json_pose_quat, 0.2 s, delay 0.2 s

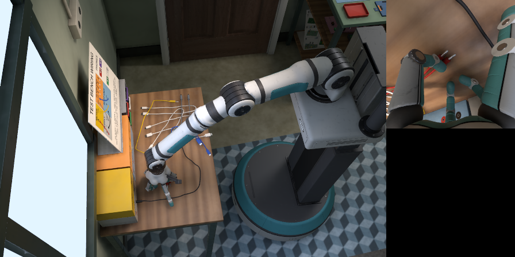R 714 143 788, -1 0 -100, 100 5 -1, 36, tips 0 -27 131, 113 -37 129, 15 21 133, -15 21 133, -113 -37 129. Base. Camera 628 781 2360, -5 -49 -87, -99 11 0
{"arm": {"position": [0.714, 0.143, 0.788], "rotation": [0.003, -0.690, -0.724, 0.002], "gripper": 0.036, "thumb": [0.000, -0.027, 0.131], "index": [0.113, -0.037, 0.129], "middle": [0.015, 0.021, 0.133], "ring": [-0.015, 0.021, 0.133], "little": [-0.113, -0.037, 0.129]}, "base": [0.000, 0.000, 0.000]}

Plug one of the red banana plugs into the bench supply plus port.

{"arm": {"position": [0.711, 0.143, 0.786], "rotation": [0.002, -0.690, -0.724, 0.001], "gripper": 0.040, "thumb": [0.000, -0.032, 0.136], "middle": [0.016, 0.020, 0.133]}}
